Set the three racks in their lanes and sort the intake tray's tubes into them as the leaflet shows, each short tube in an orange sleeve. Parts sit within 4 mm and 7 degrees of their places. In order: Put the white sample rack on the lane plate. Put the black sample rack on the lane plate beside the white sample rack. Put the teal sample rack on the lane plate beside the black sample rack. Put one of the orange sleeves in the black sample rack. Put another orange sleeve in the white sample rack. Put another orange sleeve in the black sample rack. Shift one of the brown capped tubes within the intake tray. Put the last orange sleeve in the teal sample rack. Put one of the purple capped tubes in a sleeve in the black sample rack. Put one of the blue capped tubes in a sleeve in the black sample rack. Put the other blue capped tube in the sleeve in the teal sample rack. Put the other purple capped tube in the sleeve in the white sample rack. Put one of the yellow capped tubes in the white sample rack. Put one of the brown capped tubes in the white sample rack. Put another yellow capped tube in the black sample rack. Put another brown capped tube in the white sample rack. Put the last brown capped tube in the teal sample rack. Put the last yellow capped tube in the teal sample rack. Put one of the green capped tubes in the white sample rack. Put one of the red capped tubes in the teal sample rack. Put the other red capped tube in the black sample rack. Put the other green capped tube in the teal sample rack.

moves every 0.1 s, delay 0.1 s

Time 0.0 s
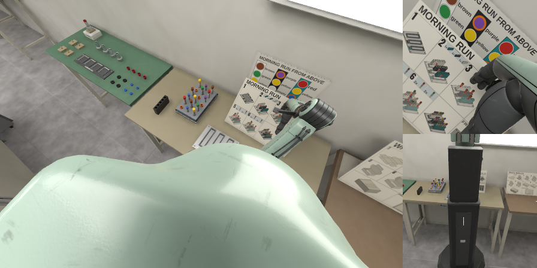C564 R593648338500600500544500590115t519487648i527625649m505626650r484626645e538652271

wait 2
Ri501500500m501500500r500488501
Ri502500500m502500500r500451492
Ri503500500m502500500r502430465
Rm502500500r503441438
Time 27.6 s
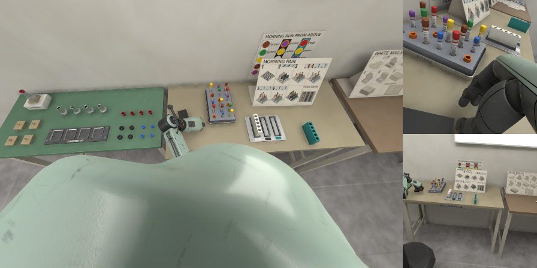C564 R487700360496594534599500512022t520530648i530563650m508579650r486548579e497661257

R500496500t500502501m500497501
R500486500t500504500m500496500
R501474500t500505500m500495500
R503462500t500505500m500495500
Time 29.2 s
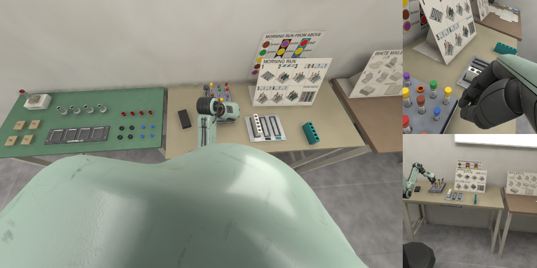C564 R538668361495594534599501510000t520550648i531560649m507560649r486548578e506661262

R552496501500501499500t501507498i499496499m500497499r500500496
R552496501500502499500t500499500i500501500m500501501r500500497
R552495502r500501497
R552496501r500501497
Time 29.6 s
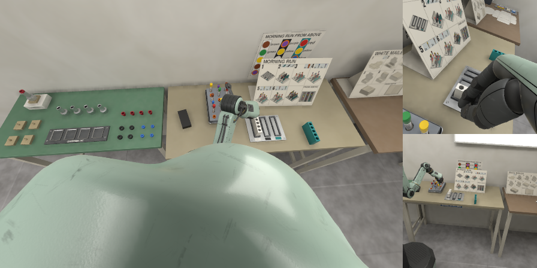C564 R558666361496594534600501509000t520550648i531561650m508560649r486548574e510660265

R553495501i500499500r500501498
R553495501500501499500r500501500
R552498501500502499500r500500501
R550505501
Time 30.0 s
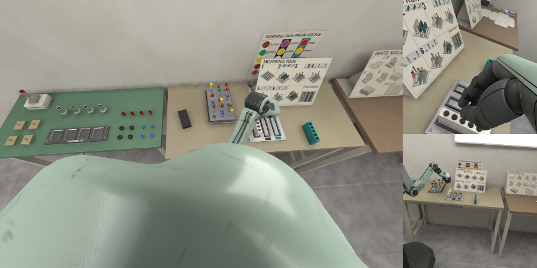C564 R581664361496594534600501509000t520549648i531562650m508561650r486550571e519657272

R544515502i499499499r500500501
R531530501i499498499
R518543500501501499500t500502500
R507549500
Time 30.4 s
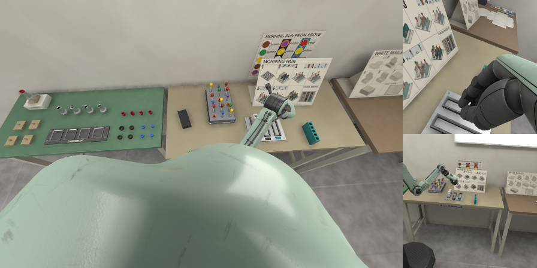C564 R601673362497594533600501507000t520549648i531561650m508561650r486550573e525656273

R500546500
R498536500m500499499
R499524501
R499512501
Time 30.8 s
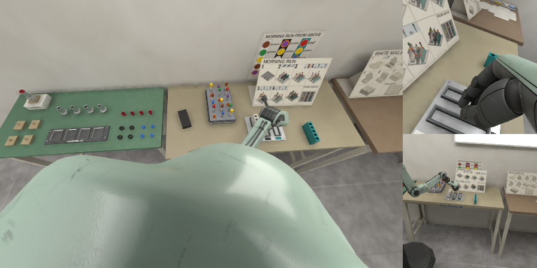C564 R602689362497594534600500507000t520549648i531561650m508561650r486550573e523657269

hold
hold
hold
Rm500499500
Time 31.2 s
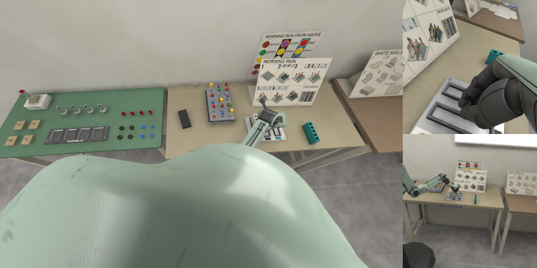C564 R602692362498594534600500507000t520549648i531561650m508561649r486550573e523657269

hold
R500493500t500496500i500505501m500506501r500500501
R499482500t499479502i502521503m501518502r500499504
R495472500499497500500t500468502i502536501m501538501r500499506
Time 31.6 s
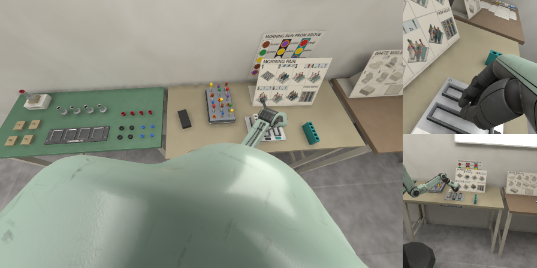C564 R602689362498594534600500507000t520547648i531564650m508564650r486550573e523657269

R491465501499492500500t500465500i501534500m500530500r500499506
R486471502499488500500i498521498m499521499
R481483503498485500500i498509498m499510499
R478493504498483500500
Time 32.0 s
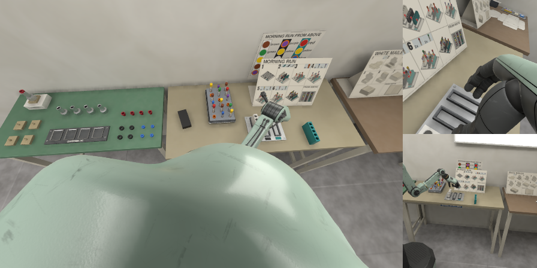C564 R597677362494594532598499520071t519510649i531601651m508599650r486548580e524657270

R477498504498482500500
R476500503498481500500i500501500
R476501503499481500500
R477500503499482500500
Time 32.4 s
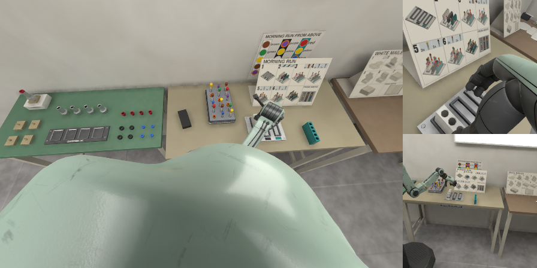C564 R585676364486596526587500549076t519508649i531603650m508603650r486548580e522658267

R477500504499482500500
R476501504499482500500
R476501503499482499500
R476500503499482499500
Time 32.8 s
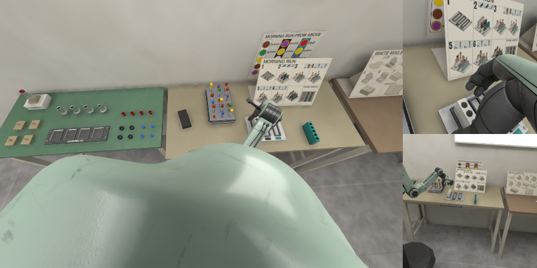C564 R575676365481596520572500569076t519508649i531604650m508603650r486548580e521658267

R476500504499482499500
R476501504499482499500
R476501504499482499500
R476501503499482499500
